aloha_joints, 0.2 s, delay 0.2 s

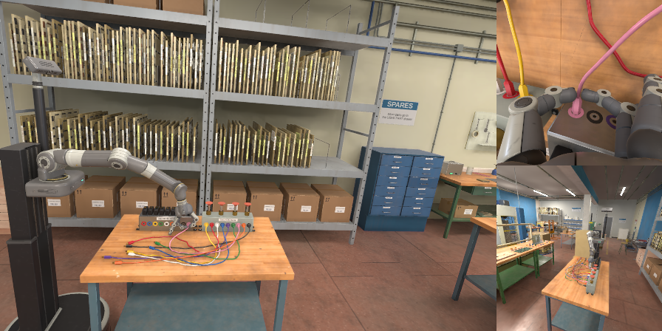R joints 16 79 37 61 135 -49 44, 819 21 51, 24 -2 -97, -97 -1 -24, 7, tips 0 -16 158, 30 116 165, 0 13 160, -30 117 164. Torso joints 979. Base. Camera 863 -1673 925, 18 95 -24, 98 -17 8
[0.286, 1.375, 0.651, 1.065, 2.361, -0.860, 0.766, 0.04, 0.000, -0.016, 0.158, 0.030, 0.116, 0.165, 0.000, 0.013, 0.160, -0.030, 0.117, 0.164, 0.979, 0.000, 0.000, 0.000]

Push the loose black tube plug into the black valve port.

[0.359, 1.286, 0.677, 1.183, 2.366, -0.865, 0.728, 0.11, 0.000, -0.021, 0.158, 0.030, 0.125, 0.157, 0.000, 0.019, 0.160, -0.030, 0.125, 0.156, 0.979, 0.000, 0.000, 0.001]
